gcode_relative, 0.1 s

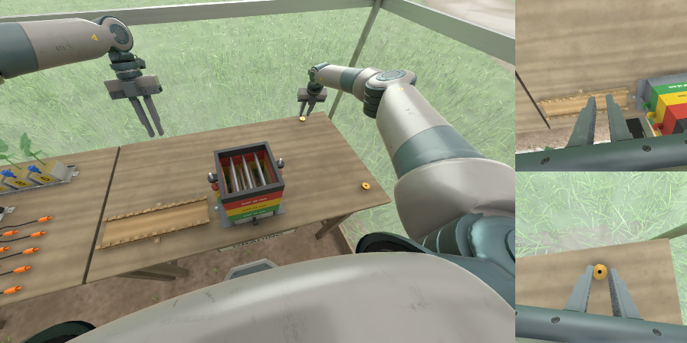R 843 -471 54, 28 -8 -96, -27 -96 0, 28. L 642 206 251, -34 0 -94, 0 -100 0, 19. Base. Camera 128 -19 657, 55 -14 -82, -25 -97 0

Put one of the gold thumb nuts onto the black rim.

G4 P0
